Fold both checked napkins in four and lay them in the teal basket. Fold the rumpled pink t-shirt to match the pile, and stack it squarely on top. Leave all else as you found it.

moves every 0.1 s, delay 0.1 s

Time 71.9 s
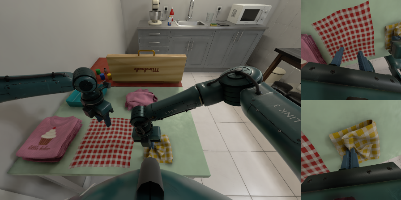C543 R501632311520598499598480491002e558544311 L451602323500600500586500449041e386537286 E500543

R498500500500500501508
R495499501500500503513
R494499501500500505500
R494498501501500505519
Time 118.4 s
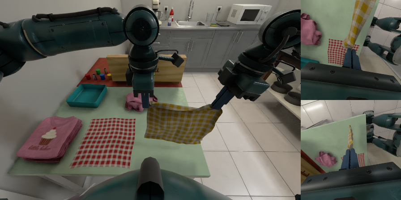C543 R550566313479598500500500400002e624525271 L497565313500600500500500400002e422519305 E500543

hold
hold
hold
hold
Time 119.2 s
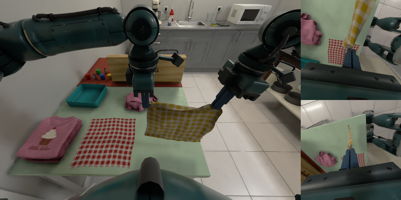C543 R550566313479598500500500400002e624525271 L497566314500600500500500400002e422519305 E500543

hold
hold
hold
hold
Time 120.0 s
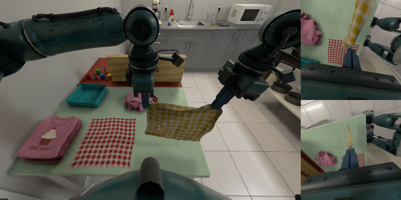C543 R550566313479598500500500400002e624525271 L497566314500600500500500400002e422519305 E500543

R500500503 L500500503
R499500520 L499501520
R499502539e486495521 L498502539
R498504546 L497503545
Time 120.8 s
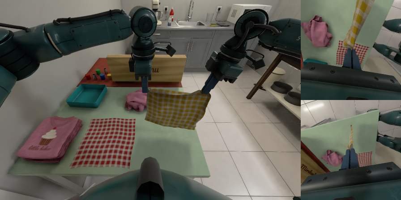C543 R549568335479598500500500400002e616524282 L495568336500600500500500400002e425523307 E500543

R499508519 L499508519
R500508513 L499508513
R500509507 L500508507e503501501
R500511501 L500511500e499501500
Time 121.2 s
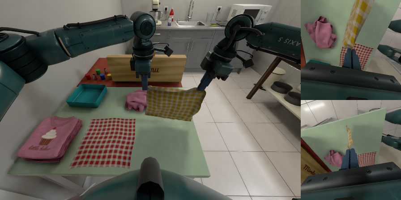C543 R549571342479598500500500400002e612525287 L495571343500600500500500400002e428525308 E500543

R500513495 L500513495
R500516489 L500516489
R500518485 L500518486
R500519483e508505492 L500519483
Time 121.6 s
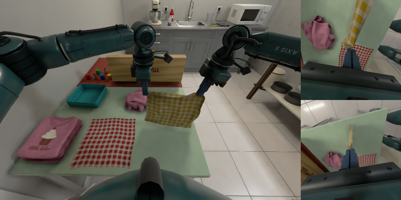C543 R549577340479598500500500400002e614527286 L495577340500600500500500400002e427526308 E500543

R499519482e508502491 L499519482
R499518482e507504492 L500519482
R500518482 L500518482
R500517482 L500517481
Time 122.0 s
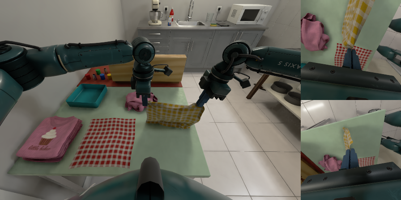C543 R549585332479598500500500400002e617529282 L495585333500600500500500400002e424530308 E500543

R500517481 L500517480
R500517480 L500517480
R500518478 L500517479
R500518478 L500517478
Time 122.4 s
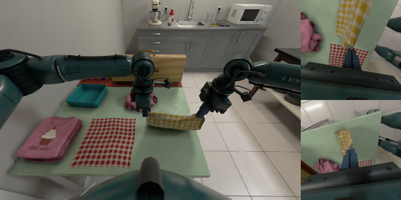C543 R549593324479598500500500400002e620532279 L495593324500600500500500400002e421534307 E500543

R499518477 L500518476e499506500
R500517476 L500518476e500506500
R500517475 L500517475e499506500
R500518473 L500518473
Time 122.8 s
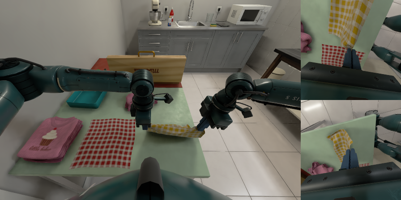C543 R549601314479598500500500400002e624535274 L495601314500600500500500400002e420537307 E500543

R499517473 L500517473
R499517472 L500517472
R499516474 L500516473
R500510482 L500510482
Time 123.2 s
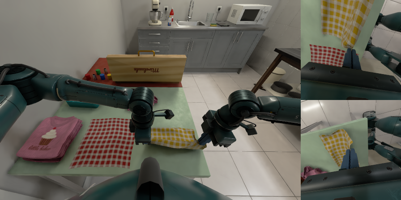C543 R548608302479598500500500400002e626538269 L495608303500600500500500400002e420541307 E500543

hold
L500500500
R500500501
hold
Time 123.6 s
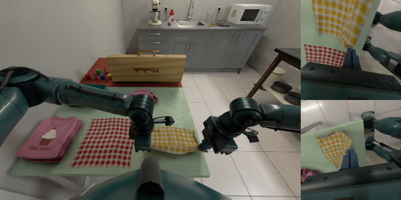C543 R549609299479598500500500400002e627540267 L495609300500600500500500400002e420542307 E500543

hold
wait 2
R500503506 L501503506
R501506511 L501506511
R501508515 L501508514
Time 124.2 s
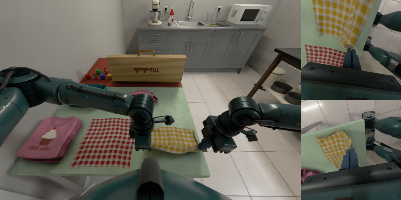C543 R549610301479598500500500400002e627540268 L495610301500600500500500400002e420543307 E500543

R501508516 L501508515
R501508516e494500510 L501508517
R502508517e494498510 L501509518
R502509520e494501510 L501510520
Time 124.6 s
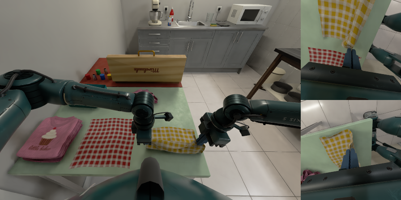C543 R549614307479598500500500400002e625541271 L495614308500600500500500400002e421545307 E500543

R502510521e493503511 L501511522
R501511522 L501511524
R501512524 L501511525
R502513523 L501512524
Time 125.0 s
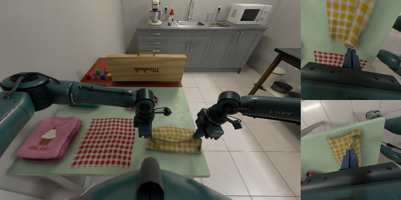C543 R549618317479598500500500400002e622541276 L496618317500600500500500400002e422546307 E500543

R502513521 L501513522e510503502
R502513518499501499500 L501514519499500500500
R501514516498500499500 L501514518497500500500
R501516515497500499500 L501516515496500500500
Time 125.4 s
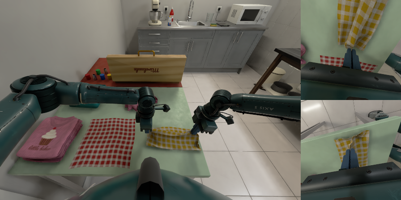C543 R550624325480598499500499400002e618543281 L496624326500600498500498400002e425549308 E500543

R502517514497500500500 L501517514496500500500
R502518512497500500500 L500518512497500500500
R501517510497500500500 L500517511497500500500
R501511506 L500511506
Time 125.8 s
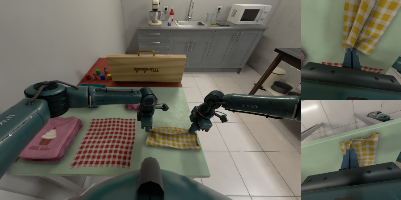C543 R551631331480598494500494400002e614547286 L497631332500600493500493400002e430554308 E500543

hold
R500500500 L500500500
R500499500500500499500
hold
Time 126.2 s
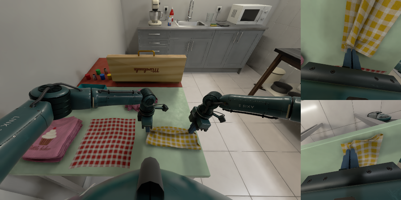C543 R551633332480598493500493400002e612548288 L497633333500600492500492400002e431555308 E500543

R500500500
R500500499 L500499499
R500496496 L500495492
R500492492 L499491485
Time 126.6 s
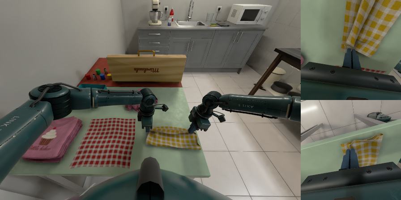C543 R551633332481598493500493400002e612548288 L497632333500600492500492400002e431555308 E500543

R500491491 L500490483
R500494493 L500492486499500500500
R500497496 L500496491
R500498498 L500498494
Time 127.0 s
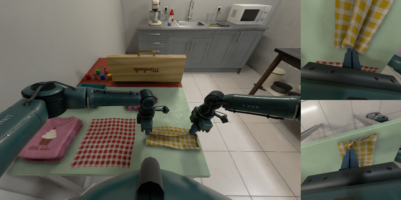C543 R551630328481598493500493400002e614547286 L497629327500600491500491400002e428554307 E500543

R500501499 L501501497
R500504501 L500505500
R500508503 L500509503
R500510504 L500511505
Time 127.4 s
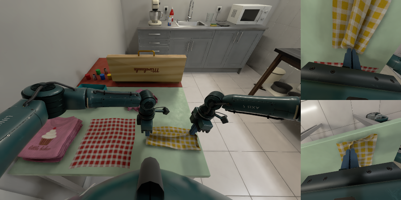C543 R551630328481598493500493400002e614547286 L497630326500600491500491400002e428554307 E500543

R500507503 L500508503
hold
hold
hold
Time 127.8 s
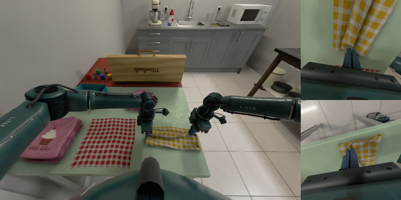C543 R551633329481598493500493400002e613548287 L497633327500600491500491400002e429556307 E500543

hold
R500500501500500500512 L500500502502500500512
R500499503500500500525 L500499503503500500525
R500498504 L499498502504500500500
R500497503500500500528 L499497502504500500528
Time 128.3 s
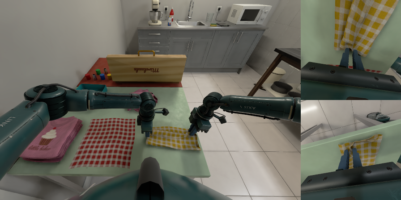C543 R551632330481598493500493400016e613548287 L497632328500600494500494400017e428556307 E500543

R500497502 L499497502504499500500e498494501
R500496501500499500513 L500496502503500500512e498493501
R500494500501495498500 L498493502502500500500
R500491500503491495500 L497490502501500500503
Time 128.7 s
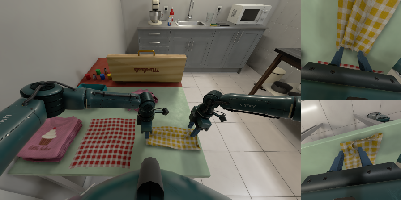C543 R551631331481598493501493400043e613548287 L496631328500600499500499400042e427553307 E500543

R499488499503488494500 L495486502
R500485499503488494505 L493482502
R500481498503488494500 L491478501
R500478498504488493500 L490475501500500500505
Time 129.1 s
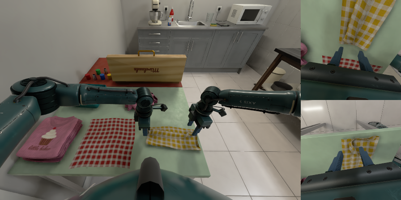C543 R551625331490599495517497402048e612545288 L494624329500600500500500400045e425550307 E500543

R499476498504488493500e498483503 L489472501e492492499
R499477497503489494500 L490472501e488483498
R500485498502493497500 L493483500
R501495499501498499503
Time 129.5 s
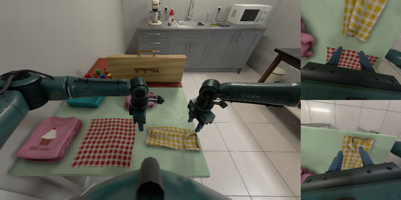C543 R551616329500600500533500406048e611539290 L490613330500600500500500400050e419545306 E500543

L500500500
hold
hold
hold
R499506500499505500495 L506508499500500500495
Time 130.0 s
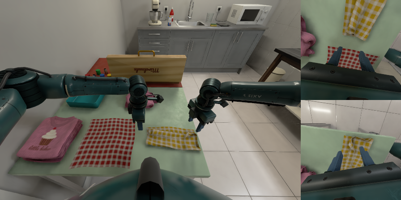C543 R551615329500600500534500406051e612538289 L489613329500600500500500400050e419543306 E500543

R498512500499509500491 L512516498500500500489
R499515500500511500500 L515519498
R499514500500512500496 L514517498500500501493
R499513500500512500500 L511516498
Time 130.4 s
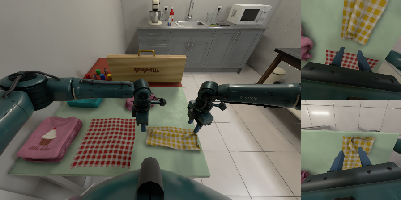C543 R550619329500600500524500403042e611540290 L493618329500600500500500400039e423546307 E500543

R499512500500512500496 L509516498500500500495
R500512500500512500500 L507515499
R500512500500511500500 L506514500
R500512500500507500500 L504513499
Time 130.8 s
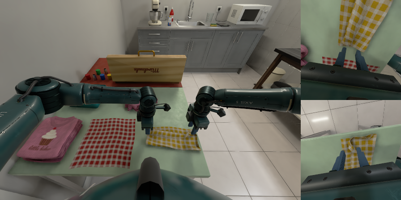C543 R550625329500600500506500400034e610543291 L497625328499600500500500400028e428550308 E500543

R500512500 L502513500
R500511500 L501512500
R500511499 L501511500
R500511499 L501510500
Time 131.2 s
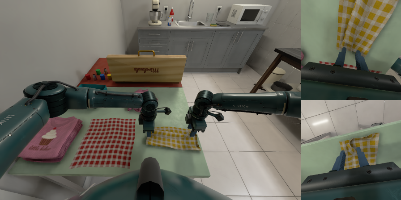C543 R550630329500600500499500400034e609545291 L499630328500600500500500400028e429554308 E500543

R500510500 L501509500e504501501
R500506500e498500502 L501506500500501500500e503499501
hold
hold
